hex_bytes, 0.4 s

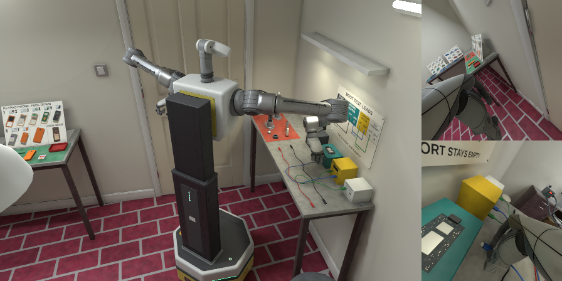R 566 1053 1386, 3 100 7, 9 6 -99, 0, tips 18 42 122, 19 65 123, 7 48 68, -11 46 60. L -368 912 1800, -5 100 8, 100 5 1, 15, tips 16 -29 122, 18 -73 124, 7 -47 80, -11 -43 71. Base. Camera 1894, -3 53 85, 100 5 0

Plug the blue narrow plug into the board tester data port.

81D7F7806800800800FFF800800800800800800800800800800800800800800800800800800DB3800800800800800800800800800800800800800800800
